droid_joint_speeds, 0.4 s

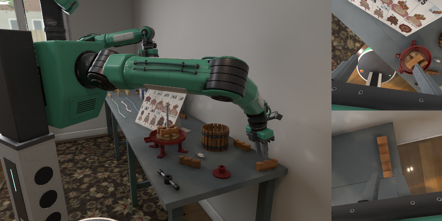R joints 48 89 -72 88 78 -54 44, 478 -708 86, 20 -16 -97, -62 -79 0, 30. L joints 106 11 -88 83 -75 97 -106, 576 -42 411, 0 0 -100, 0 -100 0, 110. Torso joints 637. Base. Camera -437 -819 512, 81 53 -27, 54 -84 -3

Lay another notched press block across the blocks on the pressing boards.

[-0.08, -0.06, -0.04, -0.06, -0.02, 0.10, 0.05, 0.64, 0.00, 0.00, 0.00, 0.00, 0.00, 0.00, 0.00, 0.00, 0.000, 0.000, 0.000, 0.000]
